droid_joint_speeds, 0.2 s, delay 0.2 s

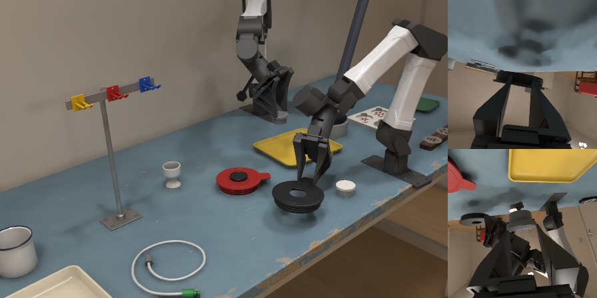R joints 47 13 86 53 50 -50, 282 57 967, -22 70 -68, -95 -30 0, 49. L joints 21 -17 146 7 127 36, 370 267 859, 73 36 -58, -48 88 -6, 36. Camera 1161 1078 1489, -50 -75 -43, -82 58 -5

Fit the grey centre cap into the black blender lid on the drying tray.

[0.00, 0.00, 0.00, 0.00, 0.00, 0.00, 0.49, 0.68, -0.58, 0.20, 0.41, -0.19, -0.21, 0.65]
